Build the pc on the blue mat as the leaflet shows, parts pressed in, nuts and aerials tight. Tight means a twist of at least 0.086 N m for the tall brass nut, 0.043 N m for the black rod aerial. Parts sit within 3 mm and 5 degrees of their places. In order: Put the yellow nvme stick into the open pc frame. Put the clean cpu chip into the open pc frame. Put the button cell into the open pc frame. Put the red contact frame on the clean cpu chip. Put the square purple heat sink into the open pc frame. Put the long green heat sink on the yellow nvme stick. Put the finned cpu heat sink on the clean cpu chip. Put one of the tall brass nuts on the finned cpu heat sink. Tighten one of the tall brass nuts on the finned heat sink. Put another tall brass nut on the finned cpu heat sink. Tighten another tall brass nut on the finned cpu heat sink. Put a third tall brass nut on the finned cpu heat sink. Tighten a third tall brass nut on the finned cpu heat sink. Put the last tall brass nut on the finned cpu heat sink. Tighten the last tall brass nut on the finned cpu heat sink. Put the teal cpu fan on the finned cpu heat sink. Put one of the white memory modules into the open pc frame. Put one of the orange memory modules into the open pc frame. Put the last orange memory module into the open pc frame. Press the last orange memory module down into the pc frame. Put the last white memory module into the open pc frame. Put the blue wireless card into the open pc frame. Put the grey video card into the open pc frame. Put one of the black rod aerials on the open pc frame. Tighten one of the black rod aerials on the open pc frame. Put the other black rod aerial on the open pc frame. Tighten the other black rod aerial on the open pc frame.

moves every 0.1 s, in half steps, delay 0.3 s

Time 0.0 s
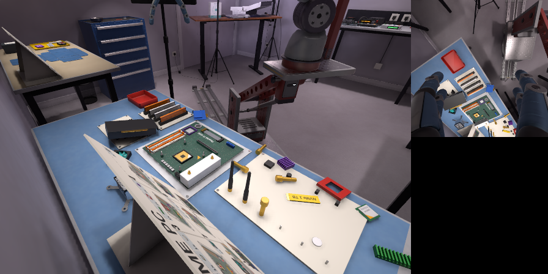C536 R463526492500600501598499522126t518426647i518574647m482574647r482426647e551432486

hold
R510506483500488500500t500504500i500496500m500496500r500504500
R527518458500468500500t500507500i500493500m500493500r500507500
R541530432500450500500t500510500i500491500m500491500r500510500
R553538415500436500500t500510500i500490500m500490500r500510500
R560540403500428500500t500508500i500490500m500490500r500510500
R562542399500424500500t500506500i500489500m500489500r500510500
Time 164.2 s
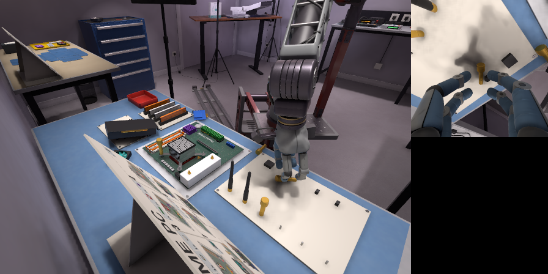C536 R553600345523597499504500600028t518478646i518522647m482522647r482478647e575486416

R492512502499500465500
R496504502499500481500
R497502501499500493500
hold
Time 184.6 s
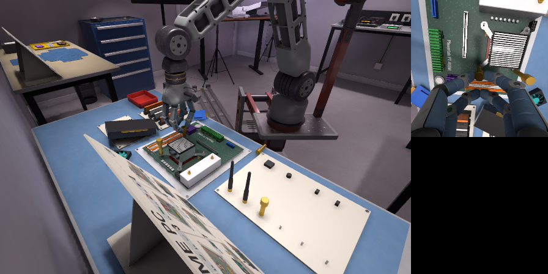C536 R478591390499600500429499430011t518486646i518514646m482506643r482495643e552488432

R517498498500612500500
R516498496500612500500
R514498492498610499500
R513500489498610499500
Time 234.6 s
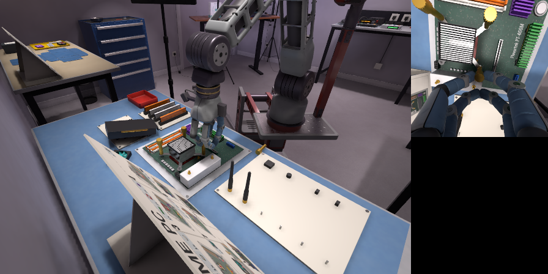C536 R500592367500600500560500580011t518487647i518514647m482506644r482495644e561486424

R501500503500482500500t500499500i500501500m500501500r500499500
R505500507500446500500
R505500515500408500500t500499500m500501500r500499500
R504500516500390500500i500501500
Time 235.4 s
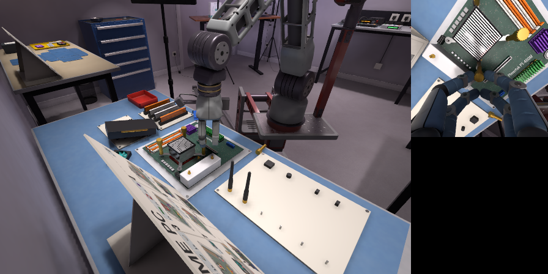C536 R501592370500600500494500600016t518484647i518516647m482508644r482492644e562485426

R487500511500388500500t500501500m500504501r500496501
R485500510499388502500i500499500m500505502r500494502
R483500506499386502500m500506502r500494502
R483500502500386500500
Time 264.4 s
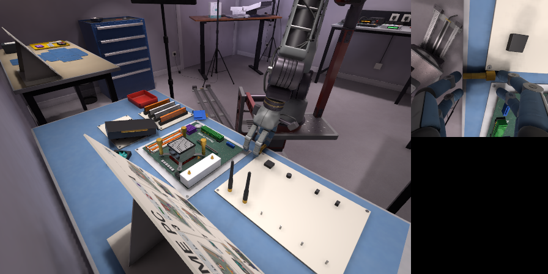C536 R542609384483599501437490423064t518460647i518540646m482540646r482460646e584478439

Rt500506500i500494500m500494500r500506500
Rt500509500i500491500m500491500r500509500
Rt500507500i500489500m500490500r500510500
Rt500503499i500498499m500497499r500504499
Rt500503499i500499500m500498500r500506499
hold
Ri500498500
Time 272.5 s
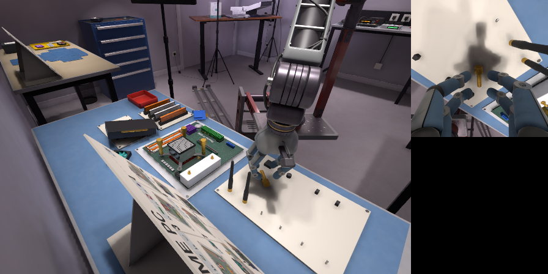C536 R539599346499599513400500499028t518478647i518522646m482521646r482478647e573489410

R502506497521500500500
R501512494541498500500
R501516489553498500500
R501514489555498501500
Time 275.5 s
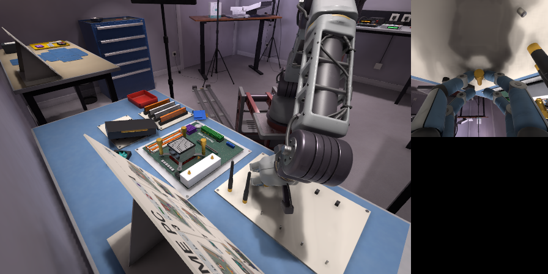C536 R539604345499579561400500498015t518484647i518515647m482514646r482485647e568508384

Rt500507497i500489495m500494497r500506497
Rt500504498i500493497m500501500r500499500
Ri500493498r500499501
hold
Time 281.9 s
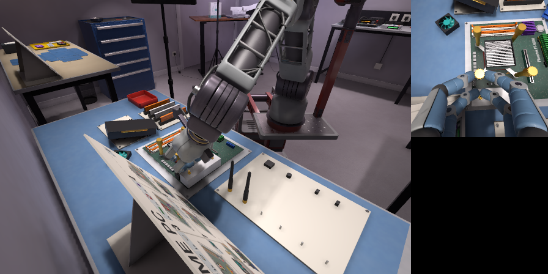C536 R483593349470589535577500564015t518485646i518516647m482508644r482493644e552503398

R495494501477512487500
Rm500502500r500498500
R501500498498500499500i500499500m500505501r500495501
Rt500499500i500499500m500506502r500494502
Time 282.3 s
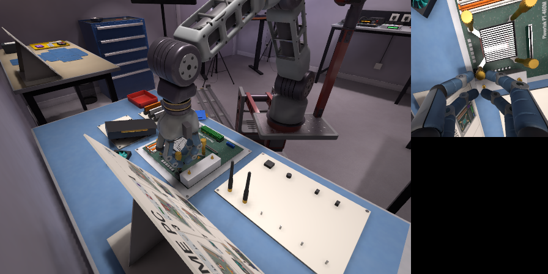C536 R482591349498600503586500551020t518483646i518519647m482510644r482490644e547499409

R500500500m500506502r500494502
hold
hold
R502502504t500503500i500497500m500498501r500502501
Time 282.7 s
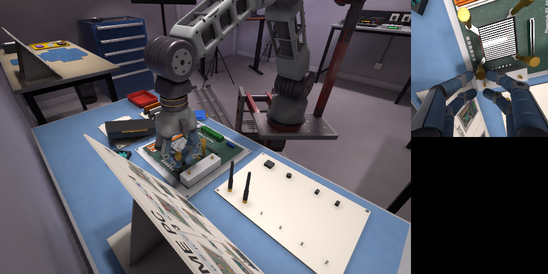C536 R482590349500600500587500549021t518482646i518519647m482515645r482486645e547499410

R504504505500502500500t500504500i500495500m500496500r500504500
Rt500504500i500495500m500496500r500504500
R502502501501504498500t500504500i500495500m500495500r500505500
R500500500503506499500t500502499i500496499m500497499r500503499
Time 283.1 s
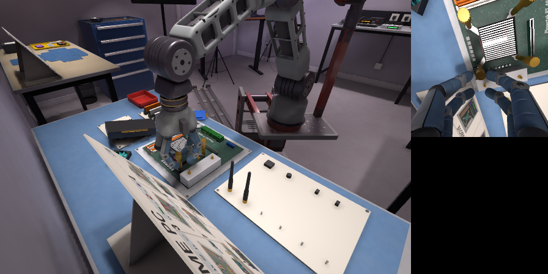C536 R482591349500600500587500549020t518482646i518518647m482518646r482483646e547498410

R498502499502510501500t500507497i500490496m500491496r500509496
R498502499500518500500t500512495i500484492m500486493r500514493
R497500498498532499500t500512495i500483492m500486494r500514494
R490500497500566500500t500513495i500483493
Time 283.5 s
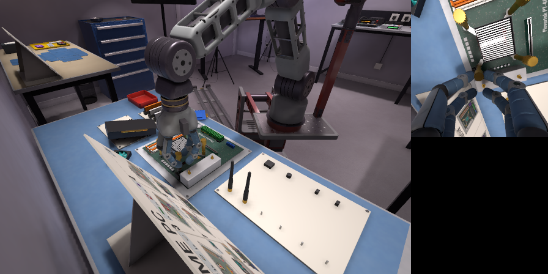C536 R482591350500600500589500546014t518485647i518515647m482513646r482488646e547498410

R485500498500600500500
R481500501500616500500
R483500506500618500500
R483500509501618498500
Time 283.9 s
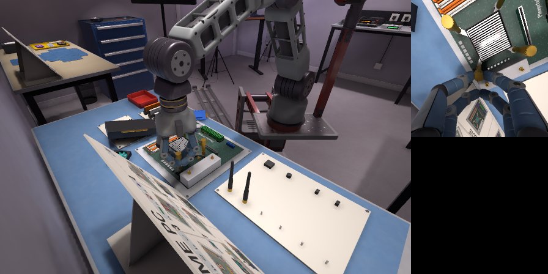C536 R481591349500600500598500520011t518485646i518513646m482506643r482494643e546499410

R486500513501618498500
R489500515500618500500
R493500517500618500500
R496500519500618500500
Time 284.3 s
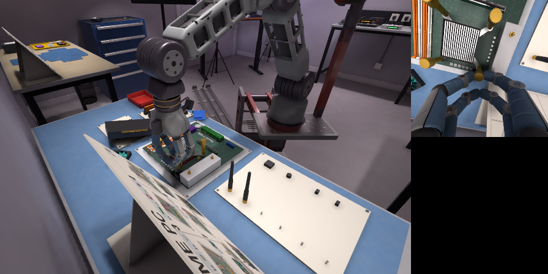C536 R477591350500600500579500439011t518486646i518513646m482506643r482494643e544501410

R501500519500618500500
R505500519500618500500
R509500517500618500500
R513500514500618500500
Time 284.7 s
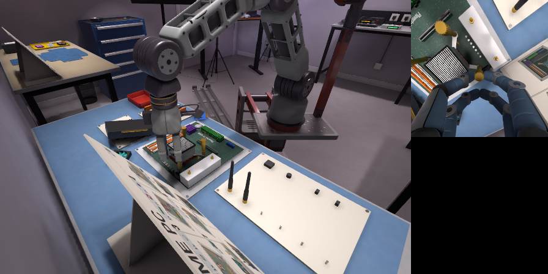C536 R475591353500600500504500400011t518486646i518514646m482506643r482494643e543500411

R514500512501618498500
R516500509499618497500
R518500505500618500500i500481492
R518500501500618500500
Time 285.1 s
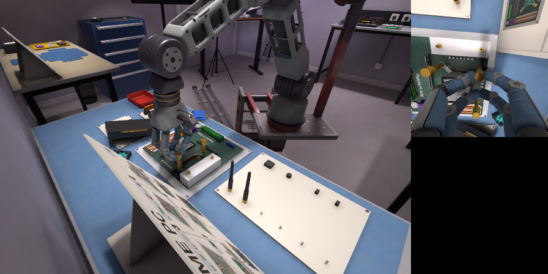C536 R477591357499600500426500433011t518487646i518514647m482506643r482494643e545498414

R518500497500618500500
R517500494500618500500
R515500490501618498500
R512500486501618498500
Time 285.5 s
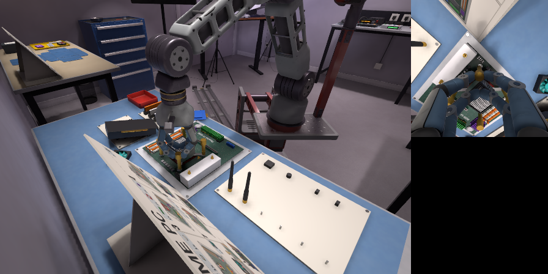C536 R480591358500600500401500513011t518486646i518514647m482506643r482494643e547496415

R509500484500618500500
R505500482500618500500
R503500483500618500500
R498500483500618500500
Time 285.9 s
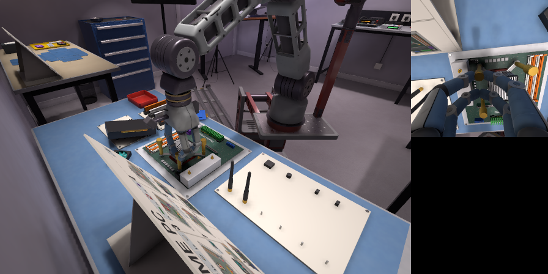C536 R484591356500600501447500584011t518486646i518514646m482506643r482494643e549495414

R496500484500610500500
R496500491500570500500
R498500496500526500500
hold
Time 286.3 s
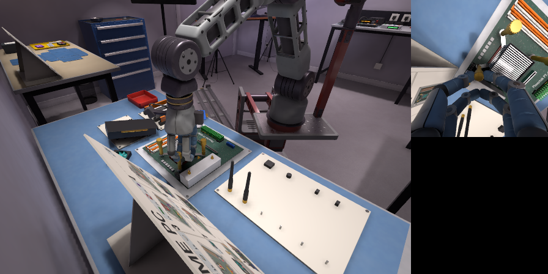C536 R484591352500600501530500595011t518486646i518513646m482506643r482494643e548496412

hold
R502500501500494500500t500510496i500487494m500493497r500507497
R502500504500482500500t500503499i500495498m500497499r500503499
R505500507500446500500t500499500i500501500m500501500r500499500
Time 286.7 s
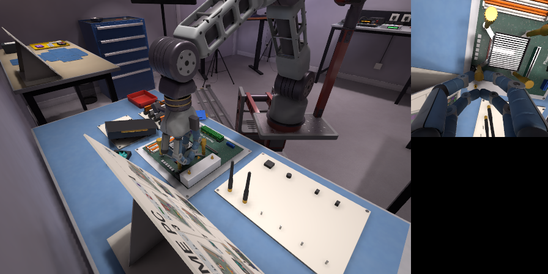C536 R483591351500600501558500581011t518486646i518513646m482506643r482494643e548497411

R504500514500408500500
R502500517500390500500i500501500m500501500r500499500
R499500518500388500500t500499500
R497500517500388500500t500498500i500502500m500502500r500498500
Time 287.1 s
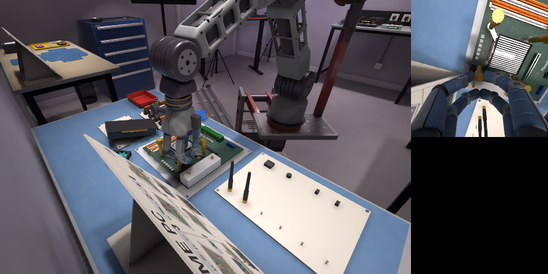C536 R484591352500600501542500591013t518485647i518514647m482507644r482493644e548497412

R494500515500388500500
R489500515500386500500
R486500513500386500500t500501500
R484500507500388500500t500501500m500505502r500495502
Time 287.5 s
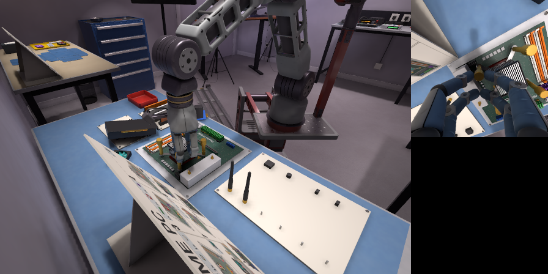C536 R484591355500600501462499593017t518483647i518516647m482508644r482492644e549495414

R484500504500388500500m500506502r500493502
R483500502500386500500m500506502r500493502
R482500499500386500500t500499500m500504501
R483500493500388500500m500503501
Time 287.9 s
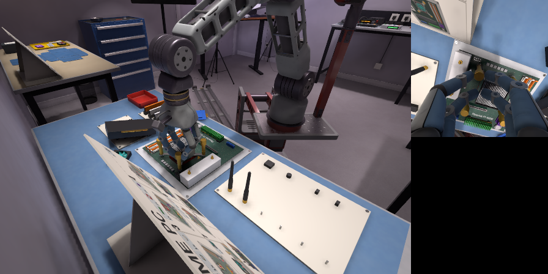C536 R481591358500600501406500534018t518483647i518517647m482510644r482490644e548495415

R484500491500388500500
R488500489500386500500
R490500485500386500500r500499500
R494500483500388500500
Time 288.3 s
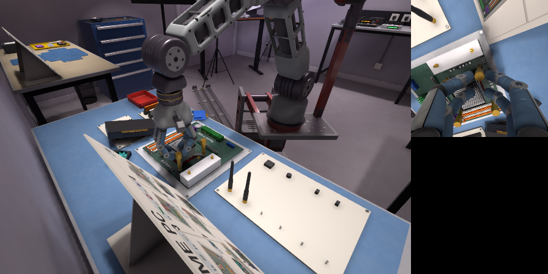C536 R478591357500600501412500453019t518482647i518517647m482516646r482484646e545497414

R497500482500388500500
R500500484500386500500
R504502484500386500500
R508500486498388499500
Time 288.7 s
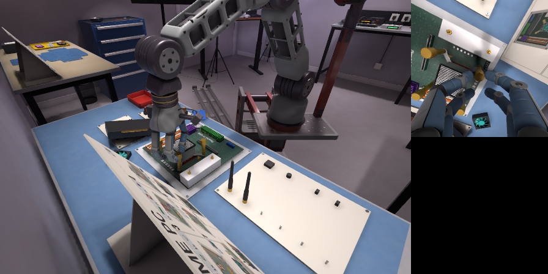C536 R475591354500600501475501403019t518482647i518517647m482517647r482483646e543499412

R511500485498388499500
R514500487499386502500
R517500491499386502500
R516498496500388500500
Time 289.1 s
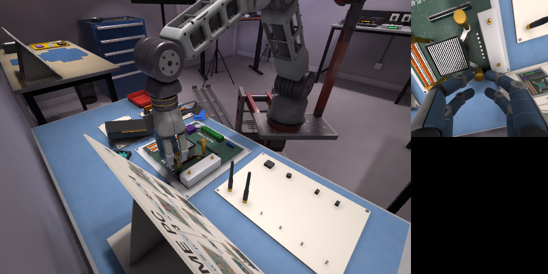C536 R476591351500600500556500417019t518482647i518517647m482517647r482483646e543501410

R514500499500388500500
R517500503499386502500
R516500504499394502500
R510500503500434500500
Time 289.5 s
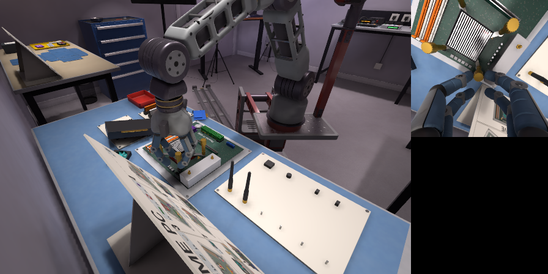C536 R479591349500600500599500485019t518482647i518517647m482517647r482483646e545500410

R503500502500476500500
hold
hold
Rt500502500i500498500m500498500r500501501
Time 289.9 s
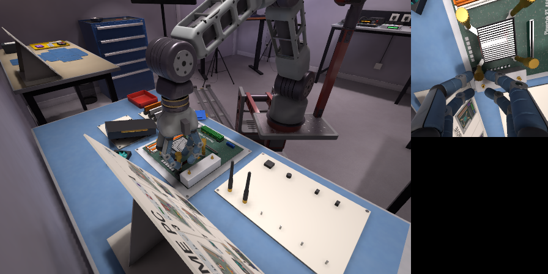C536 R482591350500600500585500553019t518482647i518517647m482517647r482483646e547498411

R500500500501502498500t500505500i500495500m500495500r500504501
R498500499501504498500t500505500i500495500
R498502499500504500500t500500499i500495500m500495500r500506500
R500502500500506500500t500505498i500493497m500495498r500506497
R500500500500510500500t500510496i500486493m500489495r500512494
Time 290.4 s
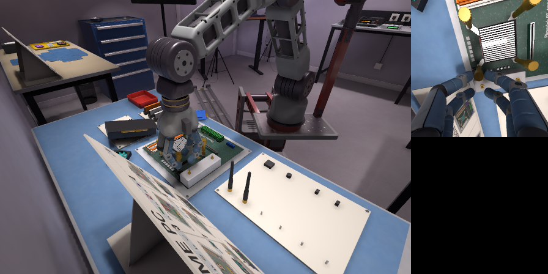C536 R482591350500600500584500554016t518484647i518516647m482515647r482483647e547498411

R497500498500518500500t500514494i500481491m500485492r500515492
R495500497500532500500i500482492m500489494
R490500497500564500500t500514495i500481492m500490496
R485500498500594500500t500513495m500490496
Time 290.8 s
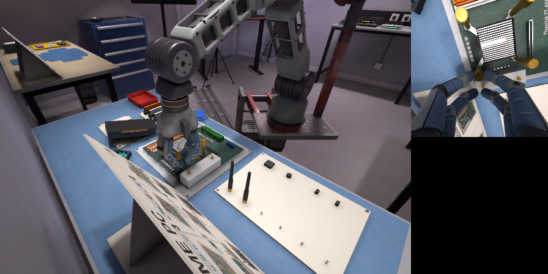C536 R482591350500600500587499549013t518485647i518513647m482508645r482492644e547498411

R484500500500608500500
R483500502500610500500
R484500507501610498500
R485500510501612498500
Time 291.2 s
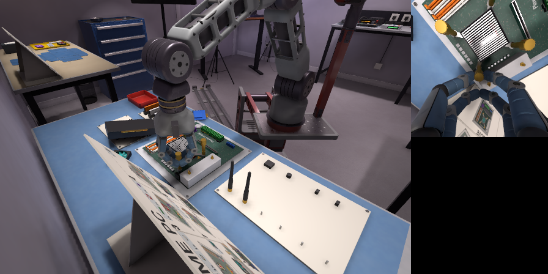C536 R480591349500600500600500507011t518486646i518514647m482506644r482494643e545499410

R488500514500612500500
R491500516502610501500
R493500517501610498500
R497500517500610500500
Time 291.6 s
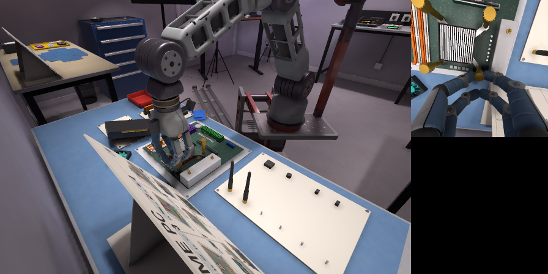C536 R477591350500600500573500432011t518486646i518514647m482505644r482494643e543501410

R502500517500610500500
R503500518500610500500
R507500516501612498500
R510500515501612498500
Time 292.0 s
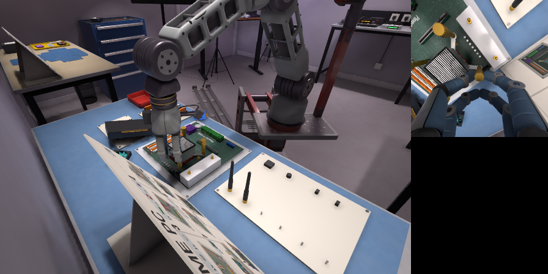C536 R475591353500600500500500400011t518486646i518514647m482505644r482494643e543500412

R514500512500610500500
R516500509500610500500
R518500505500610500500
R517498503501610498500
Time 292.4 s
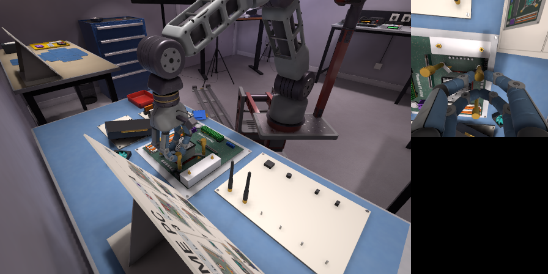C536 R477591357500600500427501432011t518486646i518514647m482505644r482494643e544498414

R517498498501610498500
R516500496500610500500
R516500493500610500500
R513500489500612500500
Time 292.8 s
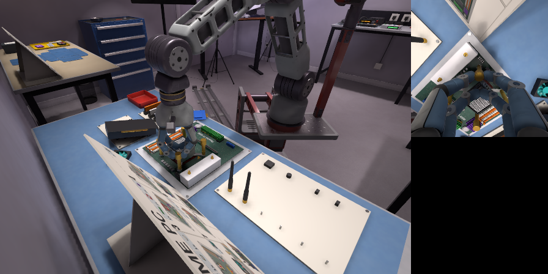C536 R480591358500600500400500506011t518486646i518514647m482505644r482494643e547496415

R511500485501612498500
R509498484501610498500
R504500484500610500500
R500500484500612500500
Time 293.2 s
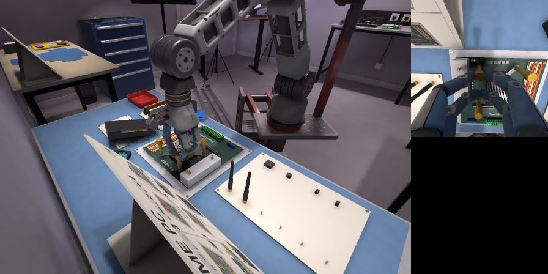C536 R483591356500600500436500577011t518486646i518513647m482505644r482494643e549495415

R498500483500612500500
R495500485500602500500
R496500491500564500500
R499500497500524500500i499480491
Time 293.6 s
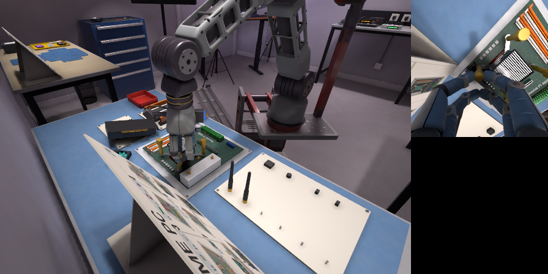C536 R484591353500600500513500599011t518486647i518513647m482505644r482494643e549496413

hold
hold
R500500500500494500500t500510496i499485493m500493496r500507497
R501500503500482500500t500503499i500495498m500497499r500503499
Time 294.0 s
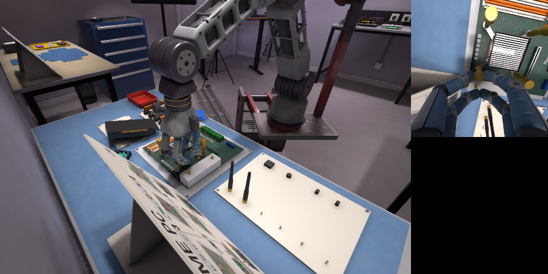C536 R483591351500600500558500581011t518486646i518513647m482505644r482494643e548497411

R505500507500446500500t500499500i500501500m500501500r500499500
R506500513500410500500
R503500515500392500500t500499500m500501500r500499500
R499498518500388500500i500501500m500501500
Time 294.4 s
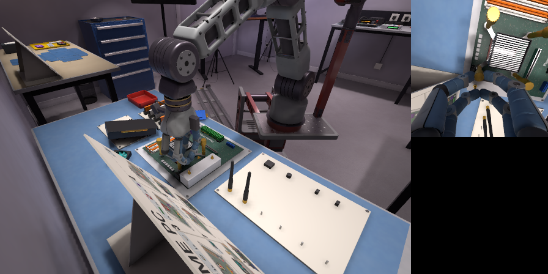C536 R483591351500600500554500584012t518486647i518514647m482506644r482494643e548497412

R496500519500386500500t500497500i500502500m500502500r500498500
R493500517500386500500t500498500m500502500
R488500514500386500500i500502499m500503500r500497500
R487500511500386500500t500501500i500501500m500506502r500495502
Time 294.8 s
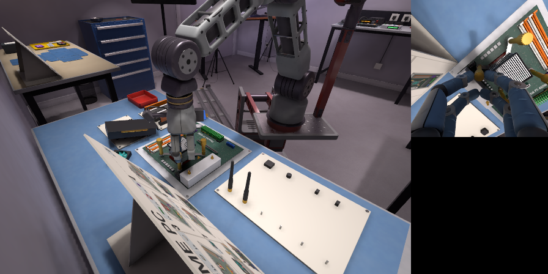C536 R484591354500600501483499599016t518484647i518516647m482508644r482492644e549496413

R486500508500388500500m500507502r500494502
R484500504498388499500m500506502r500494502
R481500501498386499500m500504501
R482502499500386500500r500497501
